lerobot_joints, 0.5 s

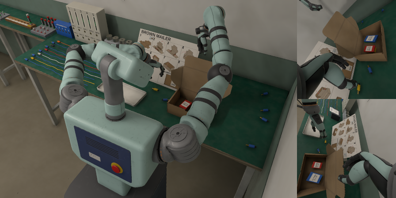R joints 106 31 -52 41 124 -119 30, 623 -109 354, -24 -23 -94, 68 65 -33, 22, tips 13 22 104, 18 57 105, 4 57 105. L joints 86 62 -74 103 94 -58 37, 549 116 182, 2 2 -100, -73 68 0, 46, tips 13 -10 105, 17 -68 105, 3 -68 105. Torso joints 236. Base. Camera -378 -402 1037, 61 38 -70, 48 -87 -5
{"right_j1.pos": 106.0, "right_j2.pos": 31.2, "right_j3.pos": -51.6, "right_j4.pos": 40.7, "right_j5.pos": 123.6, "right_j6.pos": -119.4, "right_j7.pos": 29.7, "right_grip.pos": 27, "right_thumb_x.pos": 12.8, "right_thumb_y.pos": 22.1, "right_thumb_z.pos": 104.2, "right_index_x.pos": 17.6, "right_index_y.pos": 56.7, "right_index_z.pos": 105.2, "right_middle_x.pos": 3.7, "right_middle_y.pos": 56.6, "right_middle_z.pos": 104.9, "left_j1.pos": 86.5, "left_j2.pos": 62.2, "left_j3.pos": -74.4, "left_j4.pos": 103.2, "left_j5.pos": 94.3, "left_j6.pos": -58.1, "left_j7.pos": 37.0, "left_grip.pos": 57, "left_thumb_x.pos": 12.7, "left_thumb_y.pos": -9.9, "left_thumb_z.pos": 104.5, "left_index_x.pos": 17.5, "left_index_y.pos": -68.4, "left_index_z.pos": 105.3, "left_middle_x.pos": 3.1, "left_middle_y.pos": -68.4, "left_middle_z.pos": 105.0, "t1.pos": 236.1, "forward.pos": 0.0, "left.pos": 0.0, "turn_left.pos": 0.0}

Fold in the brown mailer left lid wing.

{"right_j1.pos": 106.4, "right_j2.pos": 30.3, "right_j3.pos": -51.7, "right_j4.pos": 39.4, "right_j5.pos": 123.3, "right_j6.pos": -119.2, "right_j7.pos": 29.3, "right_grip.pos": 28, "right_thumb_x.pos": 13.0, "right_thumb_y.pos": 21.5, "right_thumb_z.pos": 103.7, "right_index_x.pos": 17.5, "right_index_y.pos": 56.2, "right_index_z.pos": 104.7, "right_middle_x.pos": 3.8, "right_middle_y.pos": 56.8, "right_middle_z.pos": 105.0, "left_j1.pos": 86.2, "left_j2.pos": 62.5, "left_j3.pos": -74.3, "left_j4.pos": 103.0, "left_j5.pos": 94.5, "left_j6.pos": -57.8, "left_j7.pos": 36.4, "left_grip.pos": 57, "left_thumb_x.pos": 12.8, "left_thumb_y.pos": -9.7, "left_thumb_z.pos": 104.5, "left_index_x.pos": 17.4, "left_index_y.pos": -68.6, "left_index_z.pos": 105.4, "left_middle_x.pos": 3.1, "left_middle_y.pos": -68.4, "left_middle_z.pos": 105.0, "t1.pos": 236.1, "forward.pos": -14.9, "left.pos": -50.8, "turn_left.pos": -1.5}
